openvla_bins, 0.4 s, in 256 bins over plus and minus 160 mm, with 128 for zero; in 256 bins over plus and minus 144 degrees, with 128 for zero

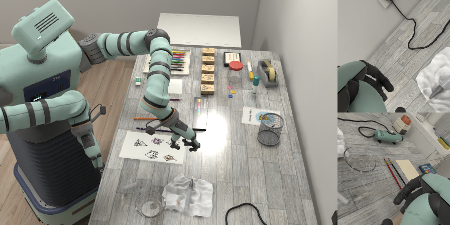R -215 161 1147, 13 71 69, 33 63 -70, 15, tips 14 20 91, 14 59 91, 5 37 62. L 51 123 1184, -1 78 63, -98 -12 15, 17, tips 14 -19 91, 14 -60 91, 5 -37 63. Camera 1004, 0 -74 -67

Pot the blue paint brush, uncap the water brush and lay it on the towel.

127 128 127 128 128 128 48 128 128 128 128 128 128 128 128 128 128 127 128 128 128 128 53 128 128 128 128 128 128 128 128 128
